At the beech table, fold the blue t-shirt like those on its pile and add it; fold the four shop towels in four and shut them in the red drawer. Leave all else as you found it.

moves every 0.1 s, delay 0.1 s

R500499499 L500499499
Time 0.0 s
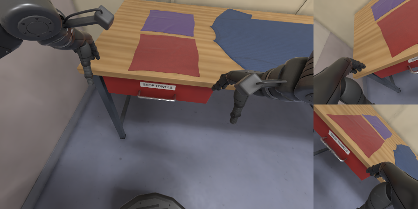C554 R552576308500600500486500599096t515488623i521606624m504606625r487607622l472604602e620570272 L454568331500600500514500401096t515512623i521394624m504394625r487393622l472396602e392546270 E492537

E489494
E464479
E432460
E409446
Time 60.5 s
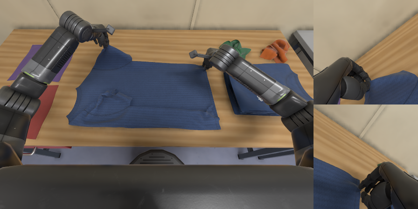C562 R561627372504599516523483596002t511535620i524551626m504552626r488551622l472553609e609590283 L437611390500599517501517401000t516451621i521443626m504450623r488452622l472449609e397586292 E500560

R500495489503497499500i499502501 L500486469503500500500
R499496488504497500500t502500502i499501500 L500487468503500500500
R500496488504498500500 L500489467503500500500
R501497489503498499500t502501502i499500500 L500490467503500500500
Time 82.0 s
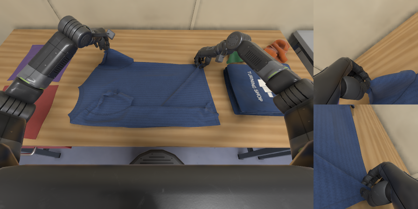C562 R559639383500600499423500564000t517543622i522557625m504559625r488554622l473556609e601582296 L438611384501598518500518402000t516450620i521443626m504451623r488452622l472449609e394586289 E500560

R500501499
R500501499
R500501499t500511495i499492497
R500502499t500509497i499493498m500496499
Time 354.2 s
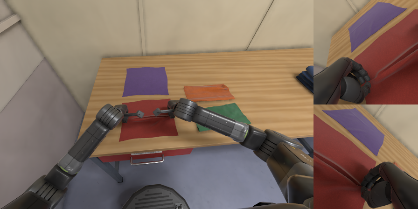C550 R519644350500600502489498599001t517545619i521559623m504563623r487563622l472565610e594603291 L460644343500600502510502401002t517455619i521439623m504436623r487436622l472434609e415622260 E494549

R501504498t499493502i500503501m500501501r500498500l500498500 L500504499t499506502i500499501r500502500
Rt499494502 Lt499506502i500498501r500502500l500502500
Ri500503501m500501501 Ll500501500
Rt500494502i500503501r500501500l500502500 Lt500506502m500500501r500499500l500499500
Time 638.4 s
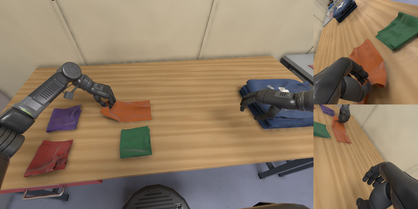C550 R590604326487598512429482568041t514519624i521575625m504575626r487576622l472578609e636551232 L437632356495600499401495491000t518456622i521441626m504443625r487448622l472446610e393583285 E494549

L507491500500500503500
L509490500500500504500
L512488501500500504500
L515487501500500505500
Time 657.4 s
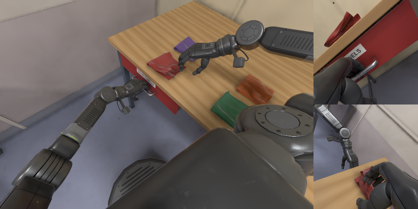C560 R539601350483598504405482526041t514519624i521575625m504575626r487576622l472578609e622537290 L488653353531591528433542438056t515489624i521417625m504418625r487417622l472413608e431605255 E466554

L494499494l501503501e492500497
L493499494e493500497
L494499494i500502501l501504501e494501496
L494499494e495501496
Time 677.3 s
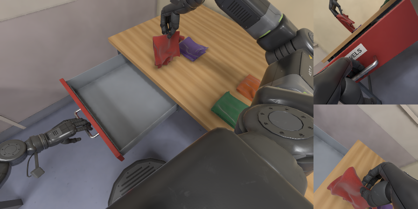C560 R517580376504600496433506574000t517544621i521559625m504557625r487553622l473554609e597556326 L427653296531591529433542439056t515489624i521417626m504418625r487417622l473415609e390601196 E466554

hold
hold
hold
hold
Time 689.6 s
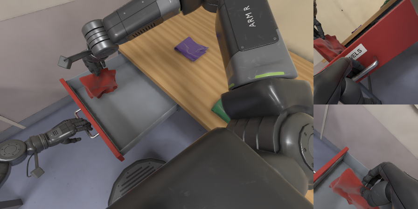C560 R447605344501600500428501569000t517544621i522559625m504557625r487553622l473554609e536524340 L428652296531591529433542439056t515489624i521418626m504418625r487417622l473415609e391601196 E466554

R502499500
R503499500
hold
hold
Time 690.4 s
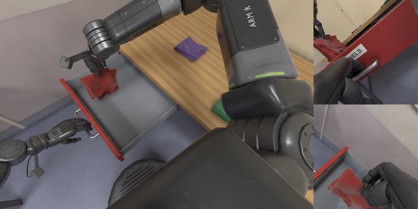C560 R447605344501600500428501569000t517544621i522559625m504557625r487553622l473554609e536524340 L428652296531591529433542439056t515489624i521418626m504418625r487417622l473415610e391601195 E466554

R501499499
hold
hold
hold
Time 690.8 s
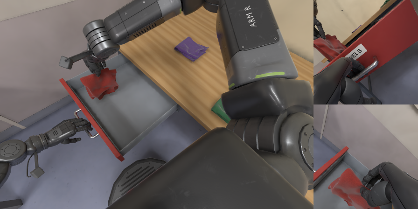C560 R447605344501600500428501569000t517544621i522559625m504557625r487553622l473554609e536524340 L428652296531591529433542439056t515489624i521418626m504418625r487417622l473415609e391601195 E466554

hold
Ll500501500
hold
hold
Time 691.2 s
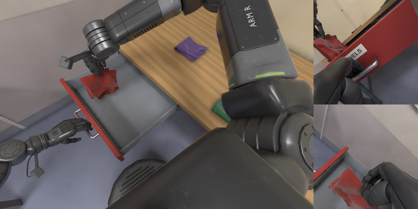C560 R447605344501600500428501569000t517544621i522559625m504557625r487553622l473554609e536524340 L428652296531591529433542439056t515489624i521418626m504418625r487417622l473415609e391601195 E466554

hold
hold
Ll500501500
hold
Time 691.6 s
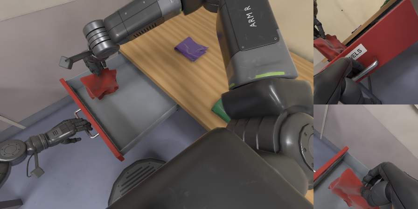C560 R447605344501600500428501569000t517544621i522559625m504557625r487553622l473554609e536524340 L428653296531591529433542439056t515489624i521418626m504418625r487417622l473415609e391601196 E466554

hold
hold
hold
hold
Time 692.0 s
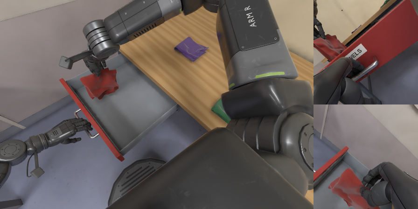C560 R447605344501600500428501569000t517544621i522559625m504557625r487553622l473554609e536524340 L428653296531591529433542439056t515489624i521418626m504418625r487417622l473415609e391601196 E466554

hold
R501499501501500501500
R501499503
R502499506501500502500
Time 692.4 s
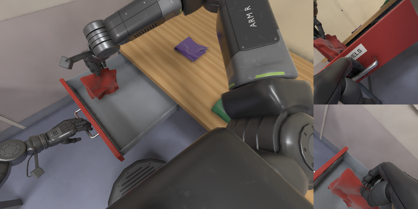C560 R447605344500600501428500569000t517544621i522559625m504557625r487553622l473554609e536524340 L428653296531591529433542439056t515489624i521418626m504418625r487417622l473415609e391601196 E466554

R503499510502500503500
R504500514504500504500
R505501516504500504500e509504502
R505502519505500505500e512506502
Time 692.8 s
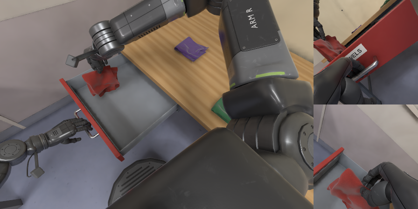C560 R448605349496600504428494569000t517544621i522559625m504557625r487553622l473554609e539526341 L428653296531591529433542439056t515489624i521418626m504418625r487417622l473415609e391601196 E466554

R504502522506500507500e512509503
R505505525507500508500e515516505
R505506525507500508500
R504508525508500508500
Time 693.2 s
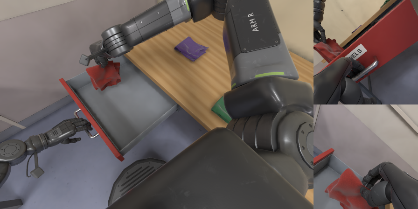C560 R449607358487598512429482568000t517544621i522559625m504557625r487553622l473554609e544528342 L428652296531591529433542439056t515489624i521418626m504418625r487417622l473415609e391600195 E466554

R502507525508501508500
R502510523508501508500
R502511521508500509500
R501514521507500508500
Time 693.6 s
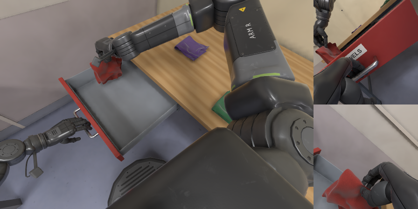C560 R450610369476594523432467566000t517544621i522559625m504557625r487553622l473554609e549538343 L428651296531591529433542439056t515489624i521418626m504418625r487417622l473415609e391600195 E466554

R500517520507500507500e504528500
R500520517506500506500e503527499
R501521511506500506500e502528499
R505522501
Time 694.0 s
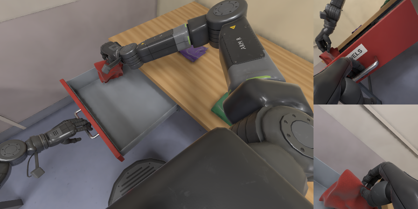C560 R449619377468590531436456562000t517544621i522559625m504557625r487553622l473554609e551550344 L427653296531591529433542439056t515489624i521418626m504418625r487417622l473416609e391601196 E466554

R509519492 Ll501500500
R513515484
R517515480
R520515478e516510497
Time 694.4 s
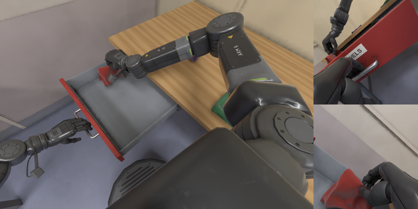C560 R453626373466588533437453561000t517544621i522559625m504557625r487553622l473554609e554558344 L428652296531591529433542439056t515489624i521418626m504418625r487417622l473415609e391601195 E466554

R520513478e515508497 Ll499500500
R520511479e515505497
R518509480499500500500
R517506481499500499500
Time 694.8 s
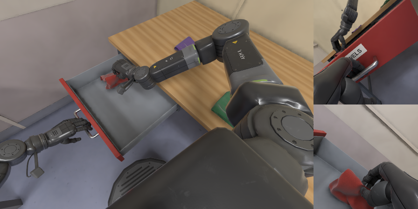C560 R461632365466588533437453561000t517544621i522559625m504557625r487553622l473554609e560561342 L428652296531591529433542439056t515489624i521418626m504418625r487417622l473415609e391601195 E466554

R516506483
R514504484499500499500
R512503487499500499500
R510501489
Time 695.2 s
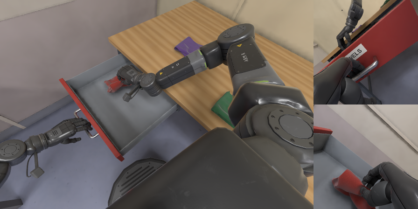C560 R467634359467589532436454562000t517544621i522559625m504557625r487553622l473554609e565563341 L428652296531591529433542439056t515489624i521418626m504418625r487417622l472415609e391601195 E466554

R508501491499500499500
R506500494
R504500496
R502499497
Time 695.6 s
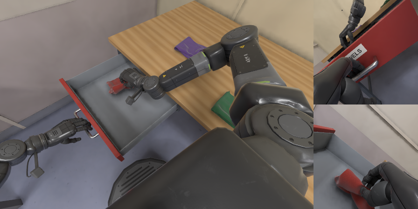C560 R470635356468590531436456563000t517544621i522559625m504557625r487553622l473554609e568563340 L427652296531591529433542439056t515489624i521418626m504418625r487417622l472415609e391601195 E466554

hold
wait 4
R499498499
Re497497501
hold
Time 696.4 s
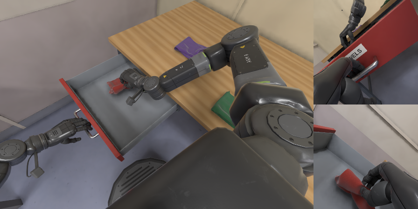C560 R470635355468590531436456563000t517544621i522559625m504557625r487553622l473554609e568564340 L427652296531591529433542439056t515489624i521418626m504418625r487417622l472415609e391601196 E466554

hold
hold
hold
R500496500499500499500
R500491500498500498500
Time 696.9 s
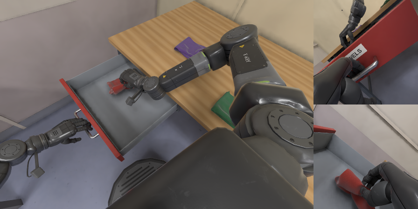C560 R470635355468590531436456563000t517544621i522559625m504557625r487553622l473554609e568563340 L427653296531591529433542439056t515489624i521418626m504418625r487417622l472415609e391601196 E466554

R501484499497500496500
R501478498495500495500
R502474498494500493500
R503472497493499492500e499467502
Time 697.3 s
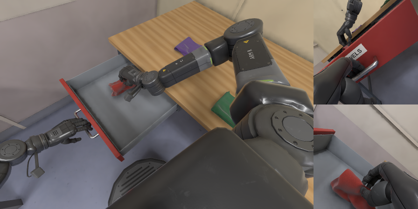C560 R470630355472592527434462564000t517544621i522559625m504557625r487553622l473554609e568558341 L427653296531591529433542439056t515489624i521418626m504418625r487417622l472415609e391601196 E466554

R504475495492499491500
R504477494491500491500
R507480492491500491500
R509481490491500490500
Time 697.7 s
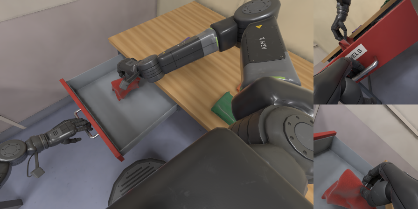C560 R472620353483597516430477567000t517544621i522559625m504557625r487553622l473554609e568546342 L427653296531591529433542439056t515489624i521418626m504418625r487417622l472415609e391601196 E466554

R512484487491500490500
R514486484491500490500
R515488483492500491500e508493497
R514491484493500492500e508496498
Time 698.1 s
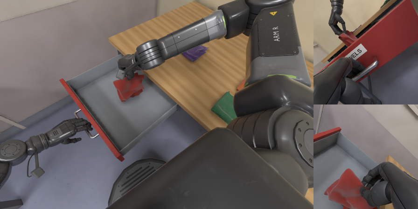C560 R477614348496600504428495569000t517544621i522559625m504557625r487553622l473554609e569536341 L427653296531591529433542439056t515489624i521418626m504418625r487417622l472415609e391601196 E466554

R511495489494500494500e504496498 Le500500500
R507496493
R503497496499500499500m501494498
R502500497499500499500
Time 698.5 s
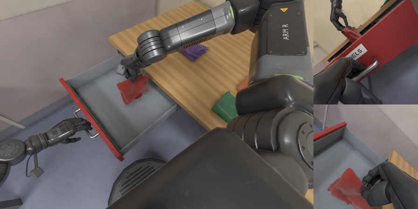C560 R481611343504600496428506569000t517544621i522559625m504557625r487553622l473554609e571535339 L427652296531591529433542439056t515489624i521418626m504418625r487417622l472415609e391600195 E466554

hold
Ri499487495r500499500
hold
hold
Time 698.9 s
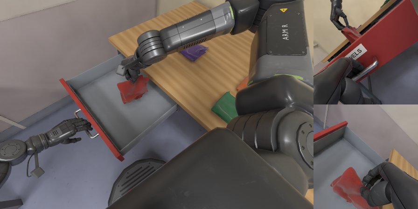C560 R482612343505600495428507569000t517544622i522559625m505557625r487553622l473554609e571535339 L427653296531591529433542439056t515489624i521418626m504418625r487417622l472415609e391601196 E466554

hold
hold
hold
hold
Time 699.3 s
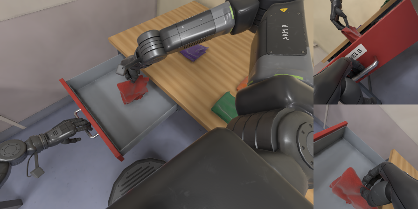C560 R482611343505600495428507569000t517544622i522559625m505557625r487552622l473554609e571535339 L427653296531591529433542439056t515489624i521418626m504418625r487417622l472415609e391601196 E466554

hold
hold
hold
hold
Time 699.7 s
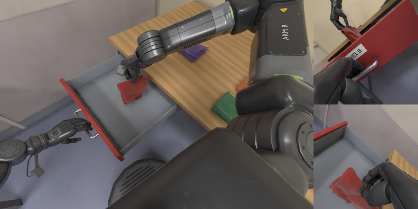C560 R482611343505600495428507569000t517544622i522559625m505557625r487552622l473554609e571535339 L427653296531591529433542439056t515489624i521418626m504418625r487417622l472415609e391601196 E466554

hold
hold
R501500499
R502500498499500499500
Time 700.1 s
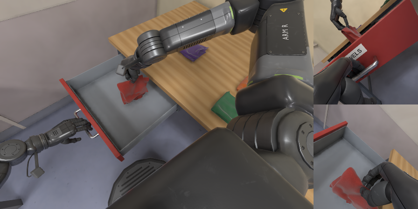C560 R482611343505600495428507569000t517544622i522559625m505557625r487552622l473554609e571535339 L427653296531591529433542439056t515489624i521418626m504418625r487417622l472415609e391601196 E466554

R503502497498499497500
R502503496497499496500
R502505495496499495500
R502506496495499495500
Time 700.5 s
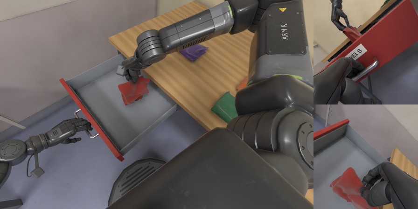C560 R482613342508599492428511568000t517544622i522559625m505557625r487552622l473554609e570534340 L427653296531591529433542439056t515489624i521418626m504418625r487417622l472415609e391601196 E466554

R502508497494499493500
R500510498493498492500
R498512501493499493500
R495514504494499495500
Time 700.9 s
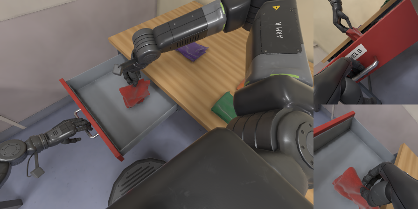C560 R483616340518597484428524565000t517544622i522559625m505556625r487552622l473554609e565534341 L427653296531591529433542439056t515489624i521418626m504418625r487417622l472415609e391601196 E466554

R491515509496500496500
R488516513497500496500e476505505
R486517516497500496500e473504504
R485517518497500496500e474508504
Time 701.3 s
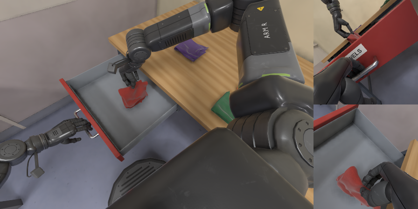C560 R480622343525594478430533563000t517544622i522559625m505556625r487552622l473554609e558536343 L427652296531591529433542439056t515489624i521418626m504418625r487417622l472415609e391601195 E466554

R486515517497500497500e476510503
R487516516498501497500
R487512517498501498500
R488513516498501498500
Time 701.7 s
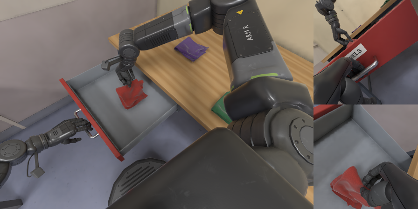C560 R474630350529592473432540562000t517544622i522559625m505556625r487552622l473554609e548540344 L428653296531591529433542439056t515489624i521418626m504418625r487417622l472415609e391601195 E466554

R488514516498501498500
R488514516499501498500
R488514516499501499500
R489515516499501499500
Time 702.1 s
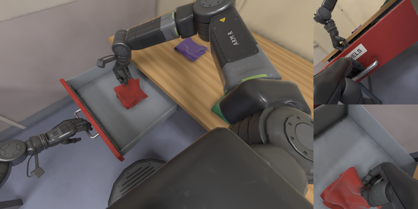C560 R469635357532590470434544561000t517544622i522559625m505556625r487552622l473554609e540545344 L428653296531591529433542439056t515489624i521418626m504418625r487417622l472415609e391601195 E466554

R489515516499501499500
R489514515499501499500
R489514514
R490513514500501499500
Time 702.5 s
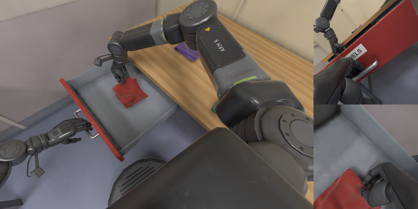C560 R465642364533589468436546561000t517544622i522559625m505556625r487552622l473554609e532553343 L428653296531591529433542439056t515489624i521418626m504418625r487417622l472415609e391601195 E466554

R491511512
R492509510500501500500
R494506508
R496505506
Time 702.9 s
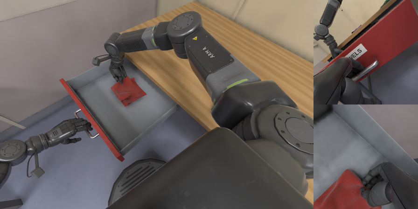C560 R461647369534588467437548561000t517544622i522559625m505556625r487552622l473554609e525559341 L428653296531591529433542439056t515489624i521418626m504418625r487417622l472415609e391601195 E466554

R497503504501501500500
R498502502
R499500501
hold
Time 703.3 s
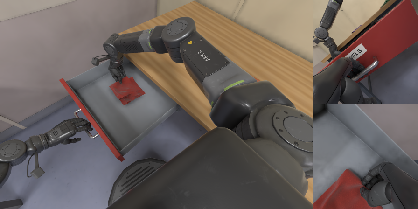C560 R459649371534588467438547562000t517544622i522559625m505556625r487552622l473554609e522561340 L428653296531591529433542439056t515489624i521418626m504418625r487417622l472415609e391601195 E466554

hold
Ll500501500
hold
R500498501501500501500t500512495i499489496m500495498r500501500
R499498502501500502500t499504499i499493498m500498499r500504500l499503500e498497500
R498498503503500503500t498491502i499502500m499505500r500508500l500506500e500495501 Ll500501501
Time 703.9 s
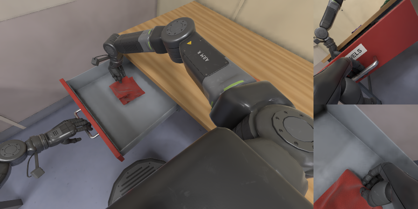C560 R459649371533589467437546563000t517544622i522559625m505556625r487552622l473554609e522561340 L428653296531591529433542439056t515489624i521418626m504418625r487417622l472415609e391601195 E466554

R497497503505500505500t498487502i499504500m500507500r501508499l499510500
R498497502507500507500t498487502i500505500r500508500l500507500
R499495501509500508500t499489501i500507500m500507500r500508500l500508500
R501495500509500509500t500495501i500504500m500504500
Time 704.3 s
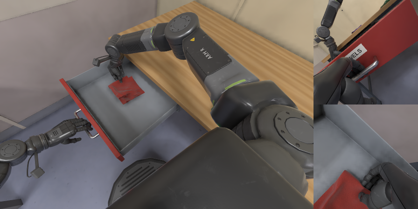C560 R457648373526593474434537566017t515531624i521562625m504563625r488562621l472564609e524559341 L428653296531591529433542439056t515489624i521418626m504418625r487417622l472415610e391601195 E466554

R502494499509500509500t500495500i500505500m500505500r500506500l500507500 Ll501500500
R503492497508500509500i500504500r500504500
R504490495508500508500t500497500m500503500r500504500l500504500e522493504
R506486494507500508500t500497500i500503500m500503500r500503500l500503500e525496504
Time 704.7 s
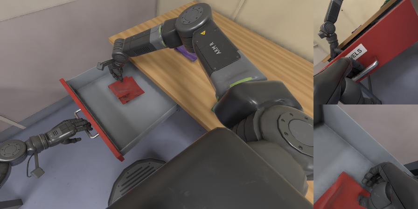C560 R457646373514598486431520569028t515525624i521568625m504568625r487569622l472571609e531554343 L428653296531591529433542439056t515489624i521418626m504418625r487417622l473415610e391601195 E466554

R507483492507500508500 Ll499500499
R507482492506500507500t500498500i500502500
R506486493505500505500 Ll499501499
R505490495503500503500
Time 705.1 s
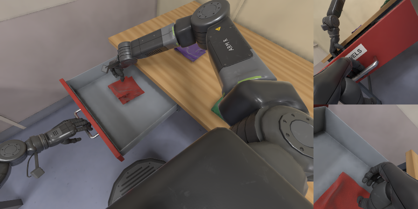C560 R459640371504600496429506570033t515523624i521571625m504571625r487571622l472573609e541551344 L428653296531591529433542439056t515489624i521418626m504418625r487417622l472415609e391601195 E466554

Ll500500501
hold
hold
R501499498t500499500i500501500m500501500r500501500l500501500
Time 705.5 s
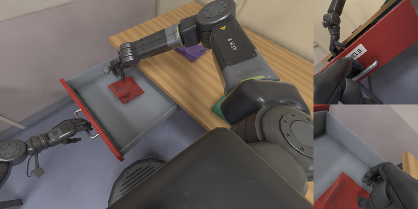C560 R460638370502600497429503570034t515523624i521571625m504571625r487571622l472573609e545551344 L428653296531591529433542439056t515489624i521418626m504418625r487417622l472414609e391601195 E466554

R502499496t500497500i500503500m500503500r500503500l500503500
R504498494501500501500m500503500r500503500l500503500
R506499491t500497500l500503500
R507499488502501502500t500495500i500504500m500505500r500505500l500505500
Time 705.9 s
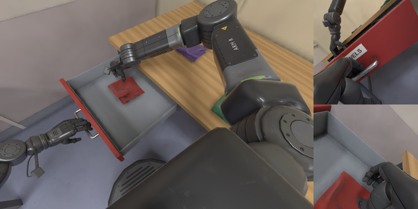C560 R461638368502600498429503570039t515520624i521574625m504574625r487574622l472576609e546551344 L428653296531591529433542439056t515489624i521418626m504418625r487417622l472415609e391601195 E466554

R507498485502501502500t500497500i500502500m500503500r500503500l500503500
R507498484502501502500t500493500i500507500m500507500r500507500l501506500
R507499485502501502500t501498500i500502500m500502500r500502500l500502500e507501500
R506500485502501502500t501493500i500507500m500506500r500506500l501505500e506501500
